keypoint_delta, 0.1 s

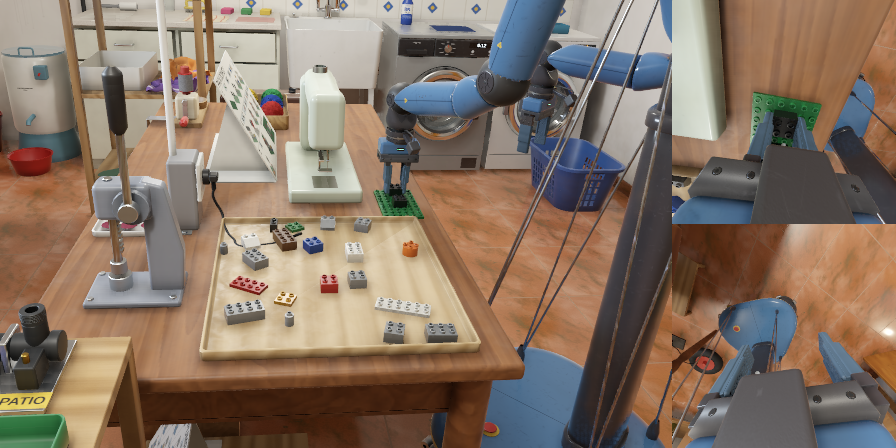R 527 472 1511, 0 100 0, 65 0 76, 94. L 168 565 1405, -1 100 0, 100 1 9, 31. Base. Camera 1353, 2 43 90, 100 -4 0

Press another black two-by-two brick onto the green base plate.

R500500500 L500503499488499500511499502 B500500500
